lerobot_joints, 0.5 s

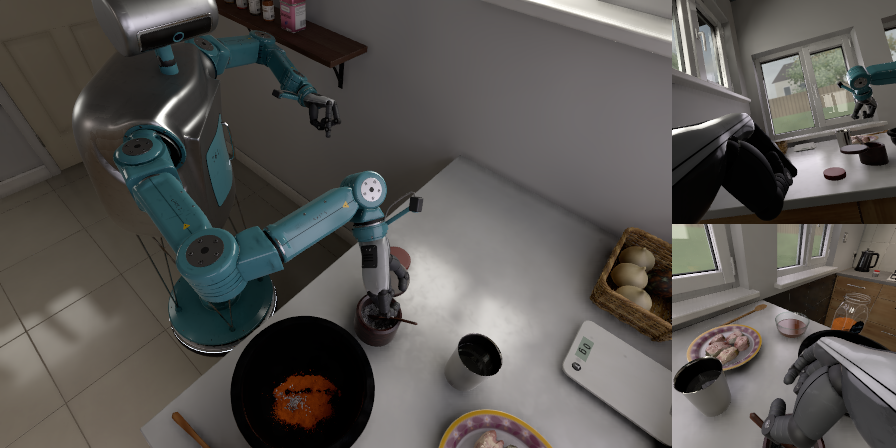R joints 99 59 -83 94 46 -107 153, 572 -479 176, 57 -15 -80, -40 -91 -12, 13, tips 18 27 106, 17 67 107, 6 44 74. L joints 69 63 -74 134 15 -18 91, 445 60 172, 19 -77 -62, -75 30 -59, 0, tips 21 -44 81, 17 -47 124, 6 -44 74. Torso joints 293. Camera 405 -809 773, 6 66 -75, 100 -4 5
{"right_j1.pos": 98.7, "right_j2.pos": 58.9, "right_j3.pos": -82.9, "right_j4.pos": 93.8, "right_j5.pos": 46.3, "right_j6.pos": -107.4, "right_j7.pos": 152.9, "right_grip.pos": 14, "right_thumb_x.pos": 17.7, "right_thumb_y.pos": 27.2, "right_thumb_z.pos": 106.1, "right_index_x.pos": 17.3, "right_index_y.pos": 66.8, "right_index_z.pos": 107.4, "right_middle_x.pos": 6.5, "right_middle_y.pos": 43.6, "right_middle_z.pos": 74.0, "left_j1.pos": 69.4, "left_j2.pos": 63.4, "left_j3.pos": -74.0, "left_j4.pos": 134.1, "left_j5.pos": 15.3, "left_j6.pos": -18.3, "left_j7.pos": 91.2, "left_grip.pos": 0, "left_thumb_x.pos": 20.8, "left_thumb_y.pos": -44.4, "left_thumb_z.pos": 80.6, "left_index_x.pos": 17.3, "left_index_y.pos": -47.0, "left_index_z.pos": 124.3, "left_middle_x.pos": 6.3, "left_middle_y.pos": -43.6, "left_middle_z.pos": 74.5, "t1.pos": 293.4}

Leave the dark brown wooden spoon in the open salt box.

{"done": true}
